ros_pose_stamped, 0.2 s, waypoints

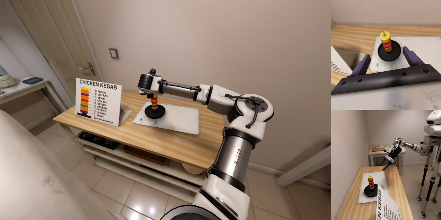R 717 412 268, 66 41 -63, 53 -84 0, 90. Base. Camera 244 43 607, 67 39 -63, 50 -86 0
pose: {position: {x: 0.7166, y: 0.4118, z: 0.2680}, orientation: {x: -0.868, y: -0.252, z: -0.412, w: 0.119}}
gripper: {position: 0.0903}
base: {forward: 0.0000, left: 0.0000, turn_left: 0.000}

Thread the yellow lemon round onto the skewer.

pose: {position: {x: 0.7109, y: 0.4084, z: 0.2711}, orientation: {x: -0.868, y: -0.252, z: -0.411, w: 0.118}}
